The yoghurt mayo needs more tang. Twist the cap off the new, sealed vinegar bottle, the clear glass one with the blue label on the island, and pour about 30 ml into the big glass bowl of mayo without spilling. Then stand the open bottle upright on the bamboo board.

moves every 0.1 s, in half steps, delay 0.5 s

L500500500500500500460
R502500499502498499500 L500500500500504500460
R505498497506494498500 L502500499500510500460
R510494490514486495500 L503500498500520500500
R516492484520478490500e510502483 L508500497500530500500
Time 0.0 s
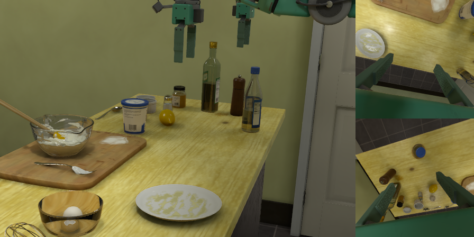C514 R562544699500600500470500405104e650502669 L507545591500600500530500595104e595502562

R522492479525472487500e513510481 L508500497500538500460
R524492478528470487500e516514478 L509500496500542500460
R525494480528470487500e522514479 L509500496500542500466
R525496480528470487500e525514480 L509498496500542500500
R526498481528470487500e529514482 L509500496500542500500
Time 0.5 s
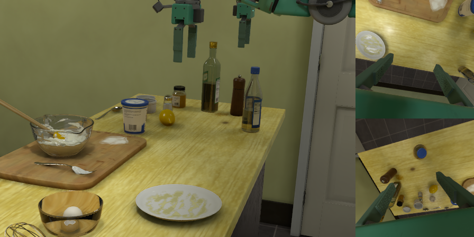C514 R563544698501600504473504404104e650502668 L508545590500600500536500593101e595502562

R526498481528470487500e530516483 L508498497500544500500
R527500483528470487500e534516485 L510500497500544500500
R527504483528470487500e536512489 L509500499500544500500
R527506483528470487500 L510500497500542500500
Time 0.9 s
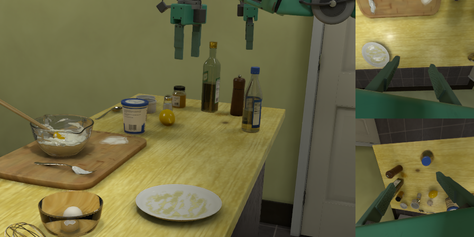C514 R567542694506597522493523403104e654504664 L509544590500600500560500580067e597502561

R526508484528470487500 L509500496500542500500
R525510487528470487500 L509500496500544500500
R525510487528470487500 L509500496500544500500
R523512488528470487500 L508500497500542500500
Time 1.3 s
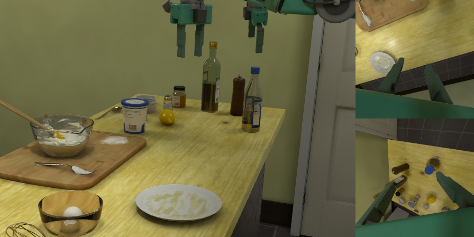C514 R572542691508591542515540410104e659507661 L511544589500600500580500560051e599501561

R523514488529470486500 L508498497500542500500
R522516489528470487500 L509500496500544500500
R520518490528470487500 L509498496500544500500
R519518492528470487500 L509500496500542500500
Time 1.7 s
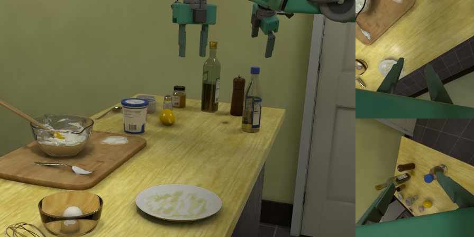C514 R577543688504581559536554424104e667508659 L513544588500600500594500534051e601500560

R519520492528470487500 L508498497500542500500
R519520492528470487500e540520518 L509500496500542500500
R517522493528468487500e540526521 L509500496500544500500e510490497
R514524492528468487500 L509500496500544500500e512490496
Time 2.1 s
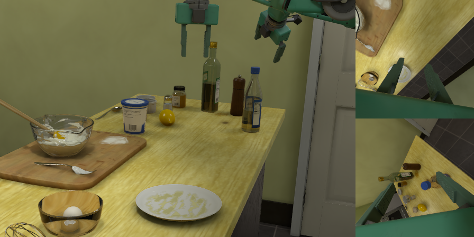C514 R582546685497568574555563444104e675510660 L514544588500600500600500506051e603499560

R513522493528470487500 L508496497500544500500
R513526493528470487500 L509500499500542500500
R514526492528470487500 L510502497500542500500
R511526492528470487500 L510500497500544500500
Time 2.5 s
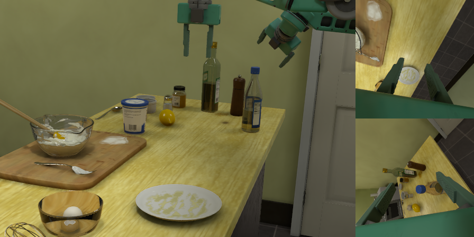C514 R585549684486554583569566469104e683512663 L516544587500600500597500477051e605499559

R510528493529470489500e515498514 L509500496500544500500e508508497
R507528493529470489500 L508498497500544500500
R507530493528468487500 L508500497500542500500
R507530493528468487500e516496516 L509498496500542500500e508508497
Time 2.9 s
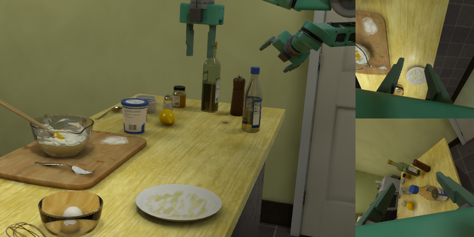C514 R588554682473539588578562496104e690515667 L518544586500600500587500450051e607497558

R507532493528468487500 L509500496500542500500e508510497
R507530493528468487500 L509500496500544500500
R504530492528470487500e515496514 L509500496500544500500e508506497
R504532492528470487500 L509500496500544500500e508508497
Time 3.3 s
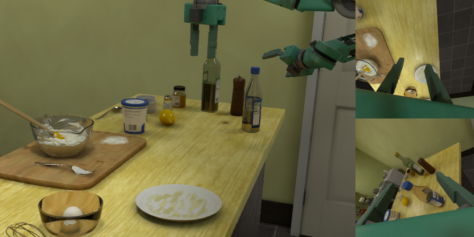C514 R590559681458525587581554523104e694514671 L520544586500600500569500427051e608498558

R503534490528470487500 L508500497500542500500
R504534492528468487500 L508498497500544500500
R501534492528468487500e515500507 L510500497500542500500e506508498
R501534492526470489500 L509498496500542500500
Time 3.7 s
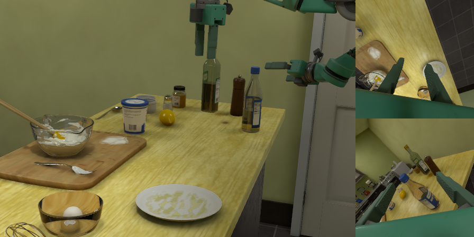C514 R591565679441514580577540550104e698513675 L521544585500600500545500411051e610499557

R501534492526472489500 L508500497500540500500
R501528494523476491500 L508500497500536500500e506504498
R501520494517482493500e515502497 L506500498500526500500e502508499
R500512497509488496500 L503500498500514500500
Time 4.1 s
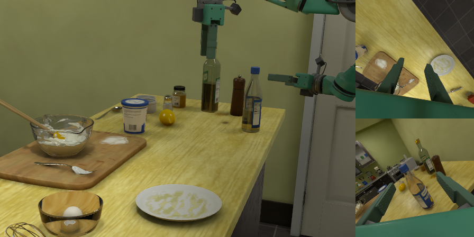C514 R592571678427505568567523570104e701513678 L523544584500600500517500401051e612500557

L500500500
hold
hold
hold
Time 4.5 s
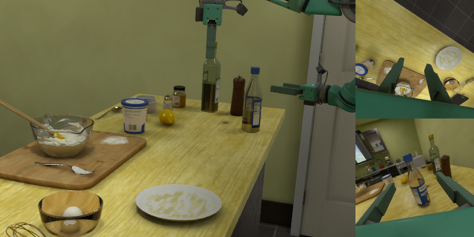C514 R592578676416500554554504584104e705513678 L525544584500600500490500400051e613501556

R494506505500500500486 L500500500500514500500
R484514509 L500500500500532500500
R470526517e496508484 L500500500500552500500e498504501
R458534523 L500500500500566500500
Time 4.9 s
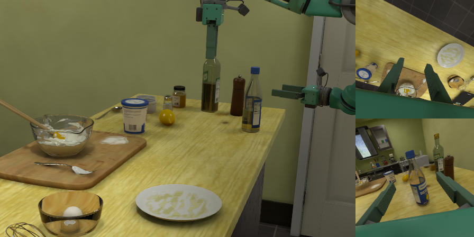C514 R592579676413500549549500587104e706513677 L525544584500600500484500401051e613502556

R443542531 L500500500500574500500
R437540533 L499498498500576500500
R434536535 L499500498500574500500
R436532538499500498495 L502502499500576500500
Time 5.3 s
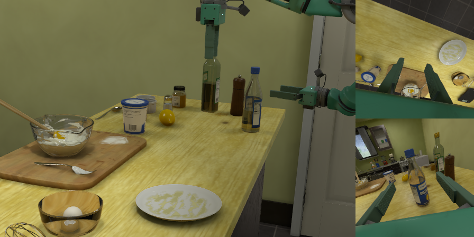C514 R590581677413500549549500587101e706514675 L525544584500600500471500404051e613501556

R436524538 L500500500500576500500
R441516535499500498488 L500500500500574500500
R453510527 L500498500500562500500
R468506518 L500500500500546500500
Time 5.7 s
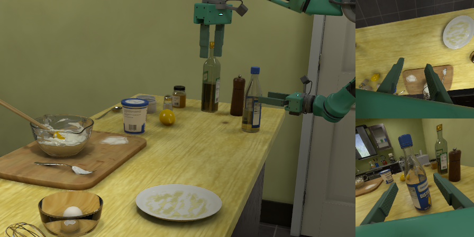C514 R579588683413499550550500587090e700520666 L525543583500600500430500429051e613501556

R486504508 L501500502500526500500
hold
hold
R500500500500500500460
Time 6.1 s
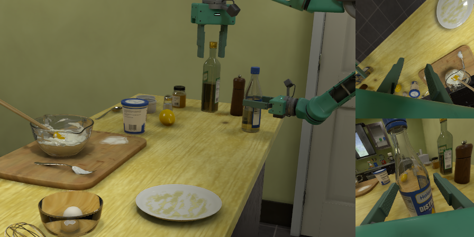C514 R567593690413500549549500587087e690525661 L525544583500600500404500471051e614498556

R500500500500500500460
R500500500500500500460
hold
R500500500500500500460
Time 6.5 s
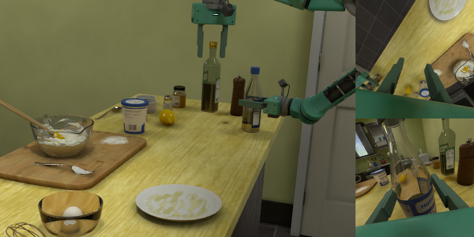C514 R564593691413500550550500587078e687527660 L525544584500600500401500487051e614497556

R500498500500500500460
R500498500500500500490
R500498500500500500490
R498498501500500500490
hold
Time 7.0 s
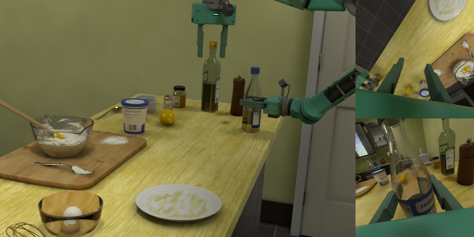C514 R565593691413500549549500587065e687527660 L525544584500600500401500486051e614497556

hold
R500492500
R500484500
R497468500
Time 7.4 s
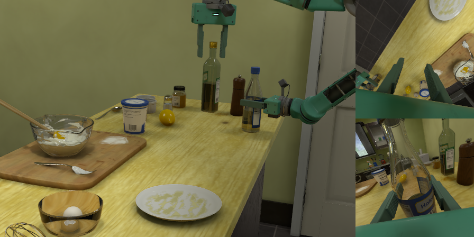C514 R565593691413500549549500587064e687527660 L525544584500600500401500486051e614497556

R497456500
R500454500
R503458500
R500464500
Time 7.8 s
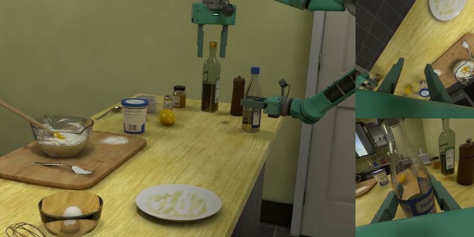C514 R565593691413501550550500587064e688526660 L525544583500600500401500486051e614497556

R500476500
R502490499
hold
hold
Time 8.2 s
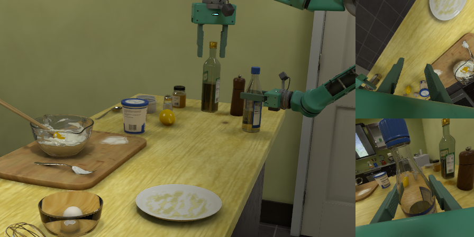C514 R564586691413500549549500587066e691524660 L525544584500600500401500486051e614497556

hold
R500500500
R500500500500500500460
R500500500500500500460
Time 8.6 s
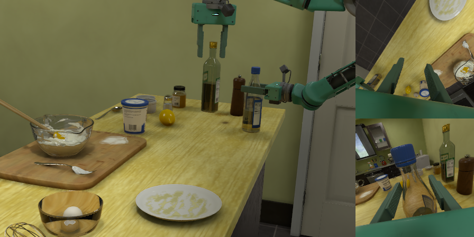C514 R565581691413500549549500587065e694522660 L525544584500600500401500486051e614497556

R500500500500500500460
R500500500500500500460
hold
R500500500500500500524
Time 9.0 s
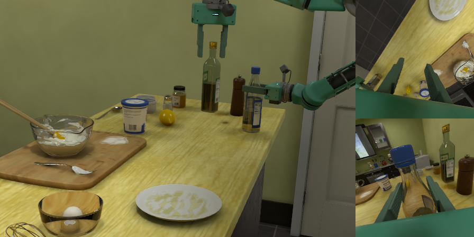C514 R565581691413500549549500587055e694522660 L525544584500600500401500486051e614497556

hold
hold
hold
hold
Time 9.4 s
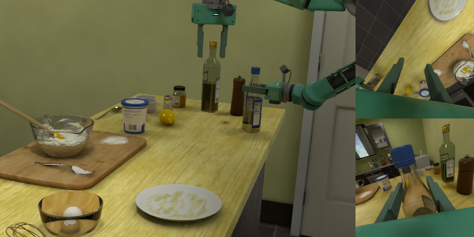C514 R565581691413500549549500587054e694522660 L525544584500600500401500486051e614497556

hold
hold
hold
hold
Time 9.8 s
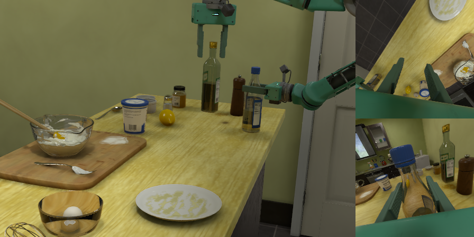C514 R564581691413500549549500587054e694522660 L525544584500600500401500486051e614497556

R500504500
R500512500
R500524500
R500536500
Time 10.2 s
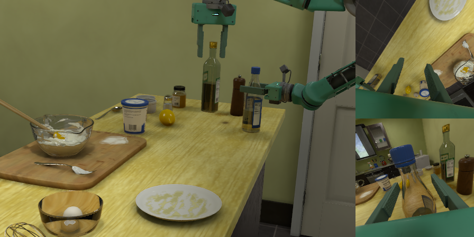C514 R564581691413500549549500587078e694522660 L525544584500600500401500486051e614497556

R500544500
R500548500
R500540500
R500528500
R500516500
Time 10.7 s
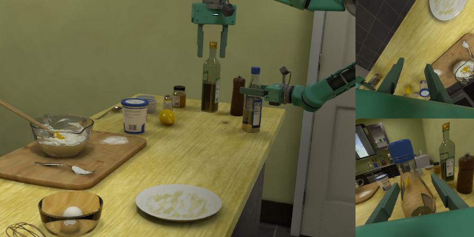C514 R565583691413500550550500587078e693523660 L525544584500600500401500486051e614497556

hold
hold
R500500500500500500460
R500500500500500500460
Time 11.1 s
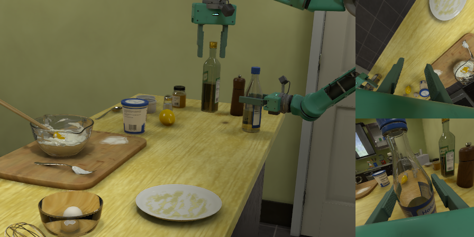C514 R565591691413500549549500587078e688526660 L525544584500600500401500486051e614497556

R500500500500500500460
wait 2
R500500500500500500460
R500500500500500500460
R500500500500500500490
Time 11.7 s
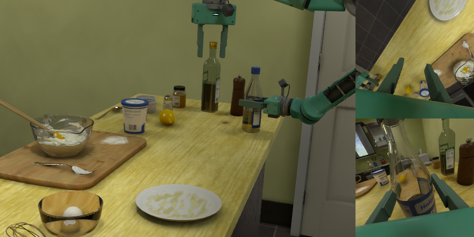C514 R565593691413500549549500587078e687527660 L525544584500600500401500486051e614497556

R500500500500500500490
R500500500500500500490
hold
hold
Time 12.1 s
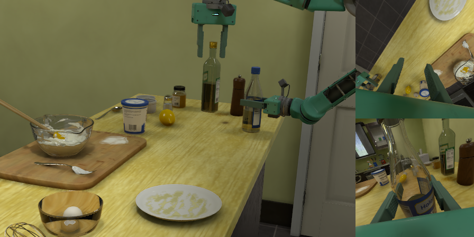C514 R565593691413500549549500587064e687527660 L525544584500600500401500486051e614497556

hold
hold
hold
hold
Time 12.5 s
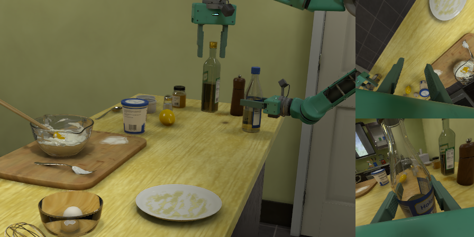C514 R564593691413500549549500587064e687527660 L525544584500600500401500486051e614497556

R500488500
R500474500
R497452500
R496438501
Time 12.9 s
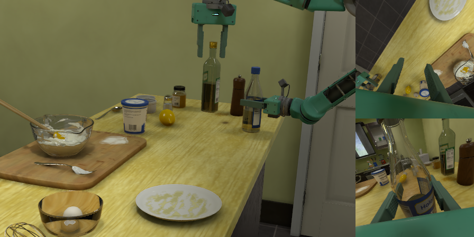C514 R565593691413500549549500587064e687527660 L525544584500600500401500486051e614497556

R496440501
R498454501
R498474501
hold
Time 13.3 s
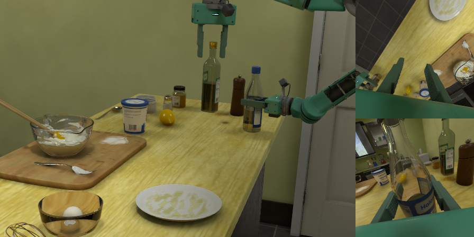C514 R565592691413501549549500587064e689526660 L525544583500600500401500486051e614497556

hold
hold
R495498486 L504500512500504500500
R491498470500496500500e496498505 L508500529500512500500e499514508
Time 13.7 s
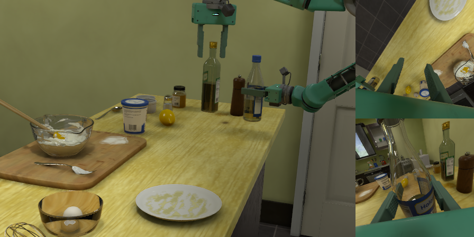C514 R565582691413501549549500587064e694523660 L525544584500600500401500486051e614497556

R481498442500492500500e485496513 L517500554500522500500e498522514
R474498420500488500500e481500514 L524500574500530500500
R464498398500486500500 L528498591500536500500
R454498385500482500500 L530500597500540500500
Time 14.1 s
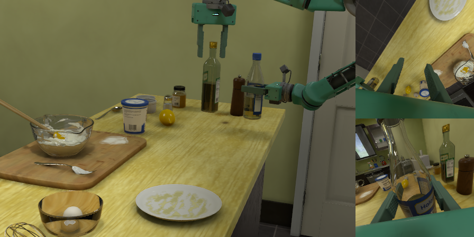C514 R565581691413500549549500587064e694522660 L525544583500600500401500486051e614497556

R445496382500482500500 L531500598500540500500
R439498384500482500500 L531500598500540500500
R430498388500482500500 L532502600502540499500
R424498397500482500500 L531500601502540499500
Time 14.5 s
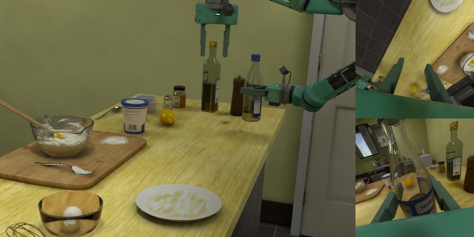C514 R562581682411500546546500589064e692522662 L528544592500600500400500499051e614500558

R423496413500482500500 L530500597502538499500
R424498429500484500500 L527498589500536500500
R439498453500488500500 L522500568501528502500
R456498473502492499500e460492482 L514498547501520502500e495502521
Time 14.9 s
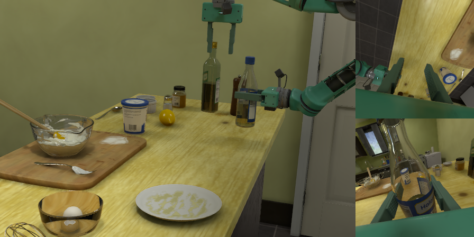C514 R552581660407500536536500593064e683524663 L534544611500600499403500525051e614499564

R479500488500496497500e479492491 L509500523e497504510
Re492494496 Le498502504
R497498500
hold
